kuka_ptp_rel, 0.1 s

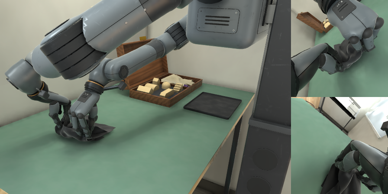R joints 49 8 -82 80 53 -42 -6, 403 219 826, 0 -1 -100, 3 100 -1, 0, tips 17 37 123, 23 47 124, 6 47 124, -14 43 57. L joints 29 51 -44 84 95 -64 -75, 516 223 828, -1 -1 -100, 3 100 -1, 0, tips 17 -42 122, 24 -57 124, 6 -54 123, -14 -43 57. Torso joints 760. Base. Camera -128 745 1224, 48 -81 -34, -85 -52 4

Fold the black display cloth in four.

R: PTP_REL {A1 0.04, A2 0.24, A3 0.10, A4 0.49, A5 -0.10, A6 -0.23, A7 0.21}
L: PTP_REL {A1 0.04, A2 0.15, A3 0.05, A4 0.34, A5 -0.01, A6 -0.06, A7 0.29}
